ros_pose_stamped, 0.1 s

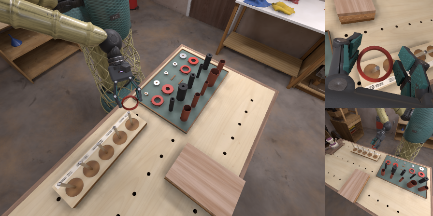R 724 -244 1151, 70 -20 -68, -28 -96 0, 70. Base. Camera 1072 -383 1697, -37 35 -86, 63 78 4
pose: {position: {x: 0.7239, y: -0.2445, z: 1.1512}, orientation: {x: 0.908, y: -0.130, z: 0.394, w: 0.054}}
gripper: {position: 0.0702}
base: {forward: 0.0000, left: 0.0000, turn_left: 0.000}

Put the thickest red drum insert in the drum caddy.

pose: {position: {x: 0.7364, y: -0.2981, z: 1.1453}, orientation: {x: 0.907, y: -0.138, z: 0.393, w: 0.057}}
gripper: {position: 0.0604}
